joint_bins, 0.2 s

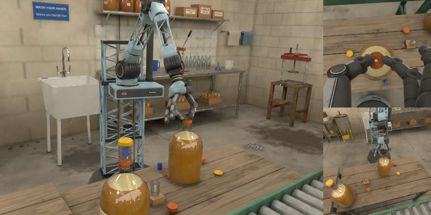R joints -18 29 -15 109 -141 -12 -125, 823 82 1032, 54 7 -84, 11 -99 -1, 19, tips 0 -21 175, 30 98 174, 0 21 177, -30 99 175. Torso joints 515. Camera 2020 -551 1428, -89 37 -26, 38 93 4

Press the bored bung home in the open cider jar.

122 124 120 127 125 122 132 7 128 112 134 128 137 123 128 147 136 128 137 122 128
